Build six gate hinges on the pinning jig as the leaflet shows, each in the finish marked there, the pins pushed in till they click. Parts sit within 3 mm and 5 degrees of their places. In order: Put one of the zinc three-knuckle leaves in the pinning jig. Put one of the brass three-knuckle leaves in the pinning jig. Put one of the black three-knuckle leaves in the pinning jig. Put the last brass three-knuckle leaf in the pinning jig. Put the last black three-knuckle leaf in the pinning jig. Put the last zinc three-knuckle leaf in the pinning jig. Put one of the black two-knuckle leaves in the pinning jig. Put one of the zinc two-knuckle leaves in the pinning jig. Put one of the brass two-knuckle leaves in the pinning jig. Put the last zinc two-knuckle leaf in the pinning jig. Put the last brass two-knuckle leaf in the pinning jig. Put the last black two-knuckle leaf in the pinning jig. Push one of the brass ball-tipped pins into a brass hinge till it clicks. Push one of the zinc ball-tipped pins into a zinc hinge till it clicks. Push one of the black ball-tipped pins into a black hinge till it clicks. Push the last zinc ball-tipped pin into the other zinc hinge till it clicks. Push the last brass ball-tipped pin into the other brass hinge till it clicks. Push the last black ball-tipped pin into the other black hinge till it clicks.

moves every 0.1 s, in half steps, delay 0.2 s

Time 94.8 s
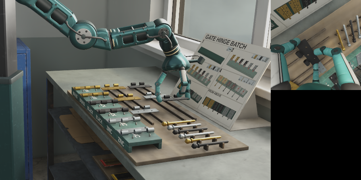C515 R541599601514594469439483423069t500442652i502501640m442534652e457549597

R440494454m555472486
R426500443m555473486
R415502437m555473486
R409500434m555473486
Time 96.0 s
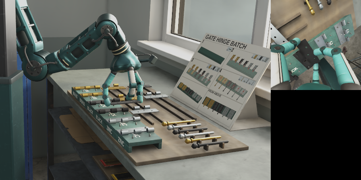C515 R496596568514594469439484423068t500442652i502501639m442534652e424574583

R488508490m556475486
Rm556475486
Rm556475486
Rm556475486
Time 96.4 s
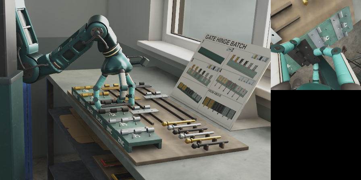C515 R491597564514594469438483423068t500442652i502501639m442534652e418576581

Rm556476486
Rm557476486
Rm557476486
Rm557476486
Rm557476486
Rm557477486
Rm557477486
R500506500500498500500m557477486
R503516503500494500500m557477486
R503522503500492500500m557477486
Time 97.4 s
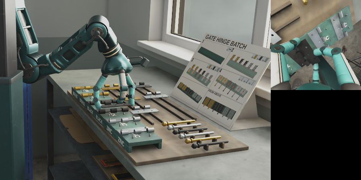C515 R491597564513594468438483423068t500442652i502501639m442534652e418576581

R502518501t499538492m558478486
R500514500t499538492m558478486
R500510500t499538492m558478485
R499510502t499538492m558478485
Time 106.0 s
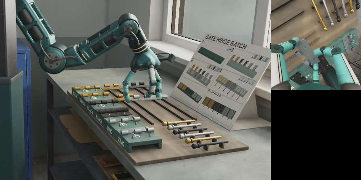C515 R513596575514594469439483423069t500440652i502501639m443533652e436568584

R493500391499500502500m555472484
R493500391m556473484
R493498391m556473484
R493498391m556473484
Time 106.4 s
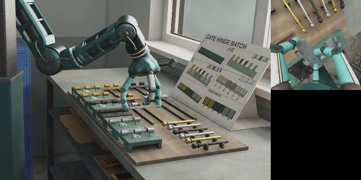C515 R512596556513594469439483423069t500440652i502501639m443533652e436567577

R494498393m556473484
R493500394m556473484
R493498404m556473484
R493498423m556474484
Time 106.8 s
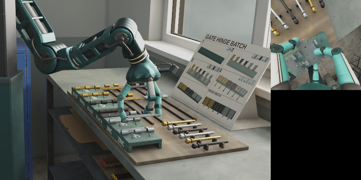C515 R511596533513594469439483423069t500440652i502501639m443533652e438564567

R497502446m556474484
R498506470m556474484
R498508486m557474484
Rm557474484
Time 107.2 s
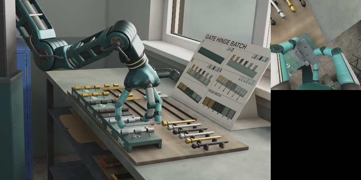C515 R510596518513594469439483423069t500440652i502501639m443533652e439559557

Rm557475484
Rm557475484
Rm557475484
Rm557475484
Rm557475484
Rm557476484
Rm557476484
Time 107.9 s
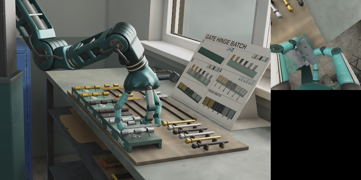C515 R510597518513594468439482423069t500440652i502501639m443533652e439559557

Rm557476484
Rm558476484
R500502503m558476484
R502506504500498500500m558477484
R502510504500496500500m558477484
R502512504500496500500m558477484
R502512504m558477484
R502512501m558477484
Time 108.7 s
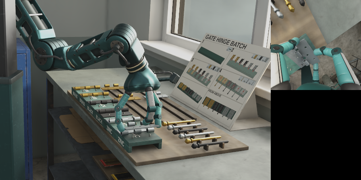C515 R510598518513594468440482422069t500440652i502501639m443533652e439559557

R500514500t499540493m558477484
R498514499t499540493m558477484
R499512502t499540493m558478484
R499508502t499540493m558478484
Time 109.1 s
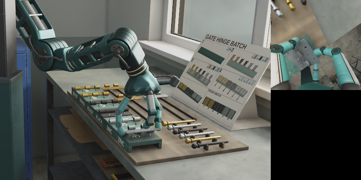C515 R510601519514594468441482421069t500440652i502501639m443533652e438560558

R499508502t499540493m558478484
R500508500m559478484
R500508500t499539493m559478484
Rt499539493m559478484
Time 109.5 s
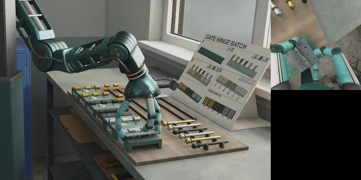C515 R510603519514594468441482421069t500440652i502501639m443533652e438560558

Rt499539493m559478484
Rt499539493m559479483
Rt499539493m559479483
Rt499539493m559479483
Rt499539493m559479483
Rt499539493m559479483
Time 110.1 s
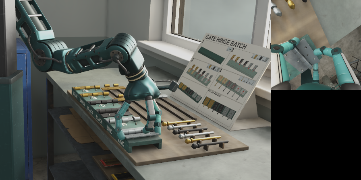C515 R510604519514594469441483421069t500440652i502501639m443533651e438560558

Rt499539493m559479483
R500500500t499520499m531486498
Rt500500501m500500501
R500498500t500499500i501501500m499500500
Rt500499500m499500500
Rt500499500i503501501m499500500
Rt500498500i504503502m499501500
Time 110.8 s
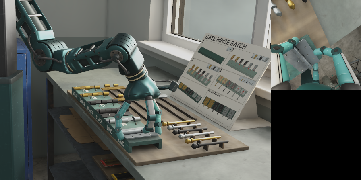C515 R510604519514594469441483421073t500437652i502501639m441534652e438560558

R500494500t500493500i519511508m494503500
R500482500t500487499i532519511m490506500
R500470503t500489500i538522510
R499460507t500497501i533519506m497502501
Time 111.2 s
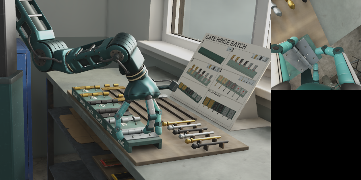C515 R510603519514594469441482421088t500432652i514508644m437537652e438560558

R496466520t500503501i526515502m501499501
R496480537t500505500i516509500m503498500
R492494561t500505500m504498500
R492500583t500504500m504498500
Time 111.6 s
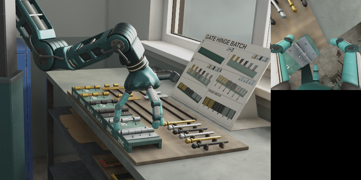C515 R510596521514594469441482421126t500427653i554531653m431540652e438561560

R489502599m504498500
R489502606m504498500
R489502609m504498500
R488504611m503498500
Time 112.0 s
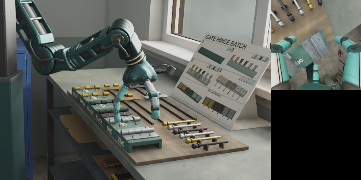C515 R508596536514594468441482421124t500431652i559534652m436537652e436565567

R488504611
R488502611501502498500
R489502609
R488504611
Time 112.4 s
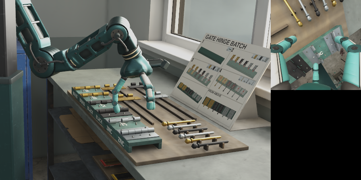C515 R506597561514594468441482422120t500431653i559534652m440535652e430571580

R488502611502500501500
R488502611
R489502609
R489504609
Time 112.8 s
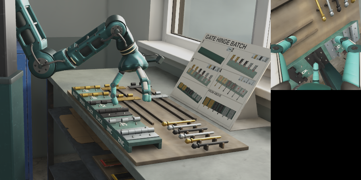C515 R503597584514594469440483422120t500431653i559534652m440535652e427573589

R488504611500502500500
R488502611
R489502606
R489502596
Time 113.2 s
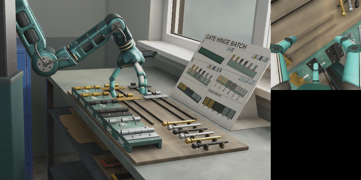C515 R501598604513594468439482422120t500431653i559534652m440535652e426573596

R491502578
R494500552
R497498529
hold
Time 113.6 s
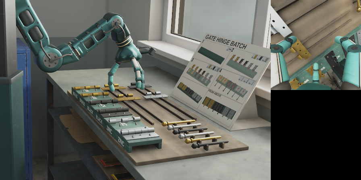C515 R499598623513594468439482423120t500431653i559534652m440535652e427571604

R499500502
hold
hold
R500500500
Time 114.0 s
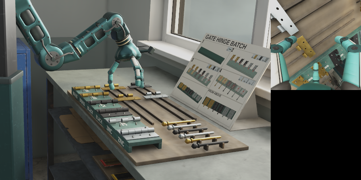C515 R498598627513594468439482423120t500431653i559534652m440535652e427571606

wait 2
R500508500
R500518500
R501532498501502498500
R501540498
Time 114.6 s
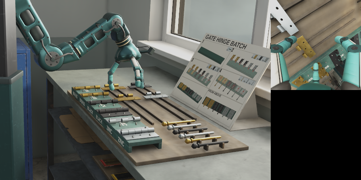C515 R498600627513594468439483423120t500431653i559534652m440535652e427571605

R501540498
R500534500
R500528500
R500520500
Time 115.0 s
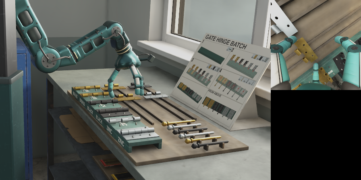C515 R499608627514594469438483423120t500431653i559534652m440535652e424572604

R500510500
R500506500
hold
hold
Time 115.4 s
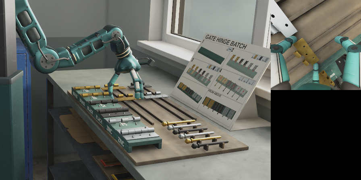C515 R499610627513594469438483423120t500431653i559534652m440535652e424572604

hold
Rt500505500i495497500m506496501
Rt500510500i490494500m511494501
Rt500510500i489494500m512493501
R502504501t500496500i489494500m502499501
Ri489494500
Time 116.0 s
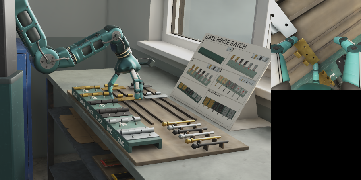C515 R498610627513594469439483423111t500437652i552530652m441534652e424572604

Ri490494500
Ri490494500
Rt500516500i487492497m518489501
Rt500531498i474485490m536479497
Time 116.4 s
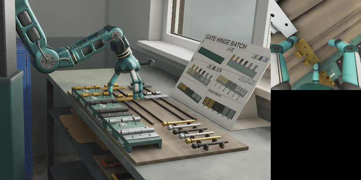C515 R499610627513594469439483423105t500433653i541524652m441534652e424572604

Rt500540494i466480482m550471489
Rt500536494i475486487
Rt500541491i485491493m553469485
Ri497498501
